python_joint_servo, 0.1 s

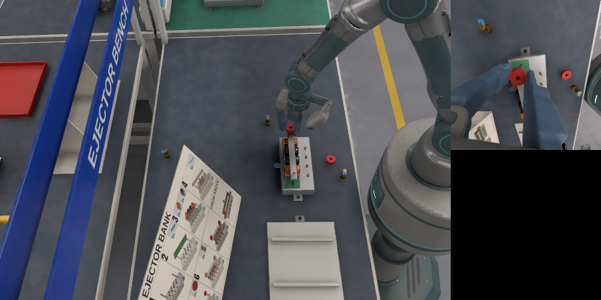R joints 14 27 127 -1 26 -87, 436 -104 109, 0 -1 -100, -96 28 0, 28. Torso joints 269. Base. Camera 442 728 1227, 15 -54 -83, -98 -18 -6
arm.servo_j([0.249, 0.469, 2.225, -0.012, 0.446, -1.520])
arm.gripper.move(0.028)
torso.move(0.269)
base.move(0.000, 0.000, 0.000)

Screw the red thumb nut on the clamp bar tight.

arm.servo_j([0.237, 0.470, 2.223, 0.004, 0.439, -1.043])
arm.gripper.move(0.018)
